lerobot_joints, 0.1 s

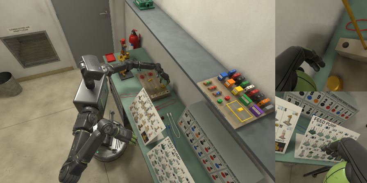R joints 28 94 18 137 -81 93 -132, 305 -314 1205, -1 0 -100, 100 0 -1, 96, tips 15 -12 123, 21 106 124, 4 106 125, -13 107 122, -28 104 102. L joints 63 48 -59 51 79 -52 -16, 636 429 911, -2 0 -100, -98 20 2, 51, tips 15 -13 125, 24 -80 125, 6 -79 126, -10 -41 66, -22 -39 59. Torso joints 470. Base. Camera 359 -625 2114, 0 60 -80, 100 6 4
{"right_j1.pos": 28.0, "right_j2.pos": 93.7, "right_j3.pos": 17.7, "right_j4.pos": 137.5, "right_j5.pos": -81.0, "right_j6.pos": 93.3, "right_j7.pos": -131.8, "right_grip.pos": 100, "right_thumb_x.pos": 15.0, "right_thumb_y.pos": -12.1, "right_thumb_z.pos": 123.1, "right_index_x.pos": 21.1, "right_index_y.pos": 105.7, "right_index_z.pos": 124.2, "right_middle_x.pos": 4.0, "right_middle_y.pos": 106.3, "right_middle_z.pos": 125.3, "right_ring_x.pos": -12.5, "right_ring_y.pos": 106.7, "right_ring_z.pos": 121.6, "right_little_x.pos": -28.1, "right_little_y.pos": 104.4, "right_little_z.pos": 102.2, "left_j1.pos": 62.6, "left_j2.pos": 47.5, "left_j3.pos": -58.6, "left_j4.pos": 51.3, "left_j5.pos": 78.6, "left_j6.pos": -51.6, "left_j7.pos": -15.9, "left_grip.pos": 53, "left_thumb_x.pos": 15.0, "left_thumb_y.pos": -13.5, "left_thumb_z.pos": 124.6, "left_index_x.pos": 23.5, "left_index_y.pos": -80.2, "left_index_z.pos": 125.3, "left_middle_x.pos": 5.9, "left_middle_y.pos": -79.4, "left_middle_z.pos": 125.6, "left_ring_x.pos": -9.7, "left_ring_y.pos": -40.7, "left_ring_z.pos": 65.9, "left_little_x.pos": -21.6, "left_little_y.pos": -39.4, "left_little_z.pos": 59.2, "t1.pos": 470.4, "forward.pos": 0.0, "left.pos": 0.0, "turn_left.pos": 0.0}

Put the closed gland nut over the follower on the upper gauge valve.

{"right_j1.pos": 28.1, "right_j2.pos": 93.6, "right_j3.pos": 17.7, "right_j4.pos": 137.5, "right_j5.pos": -80.9, "right_j6.pos": 93.5, "right_j7.pos": -131.7, "right_grip.pos": 100, "right_thumb_x.pos": 14.9, "right_thumb_y.pos": -12.0, "right_thumb_z.pos": 123.1, "right_index_x.pos": 21.1, "right_index_y.pos": 105.6, "right_index_z.pos": 124.3, "right_middle_x.pos": 3.9, "right_middle_y.pos": 106.3, "right_middle_z.pos": 125.3, "right_ring_x.pos": -12.6, "right_ring_y.pos": 106.7, "right_ring_z.pos": 121.6, "right_little_x.pos": -28.2, "right_little_y.pos": 104.3, "right_little_z.pos": 102.2, "left_j1.pos": 62.3, "left_j2.pos": 44.7, "left_j3.pos": -58.4, "left_j4.pos": 47.0, "left_j5.pos": 78.1, "left_j6.pos": -49.5, "left_j7.pos": -17.2, "left_grip.pos": 53, "left_thumb_x.pos": 15.0, "left_thumb_y.pos": -13.3, "left_thumb_z.pos": 124.6, "left_index_x.pos": 23.5, "left_index_y.pos": -79.9, "left_index_z.pos": 126.0, "left_middle_x.pos": 5.9, "left_middle_y.pos": -79.4, "left_middle_z.pos": 125.6, "left_ring_x.pos": -9.8, "left_ring_y.pos": -40.7, "left_ring_z.pos": 66.1, "left_little_x.pos": -21.4, "left_little_y.pos": -39.4, "left_little_z.pos": 58.9, "t1.pos": 470.4, "forward.pos": 0.0, "left.pos": 0.0, "turn_left.pos": 0.0}
